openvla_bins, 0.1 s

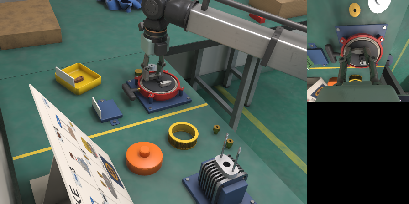R -2 -88 1054, -6 79 62, 89 -23 38, 36. Base. Camera 643, 6 -78 -62

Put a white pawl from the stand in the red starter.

128 128 128 128 128 128 121 128 128 128
